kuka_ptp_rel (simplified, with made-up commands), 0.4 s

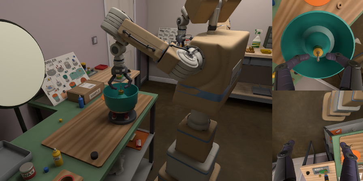R joints -23 137 37 121 -68 37 64, 317 -351 1156, 0 0 -100, 0 100 0, 126, tips 0 -74 146, 0 74 147. L joints 123 20 -127 100 -60 26 -138, 409 212 1056, 0 0 -100, -57 -82 0, 40, tips 0 29 130, 0 -28 131. Torso joints 579. Base. Camera -223 863 1495, 56 -70 -45, -79 -62 -1

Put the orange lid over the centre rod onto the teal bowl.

R: PTP_REL {A1 -0.13, A2 0.10, A3 -0.01, A4 -0.18, A5 0.04, A6 0.02, A7 -0.07}
L: PTP_REL {A1 1.41, A2 0.28, A3 0.22, A4 -8.60, A5 -0.78, A6 1.79, A7 0.80}
L: GRIP(42.5)
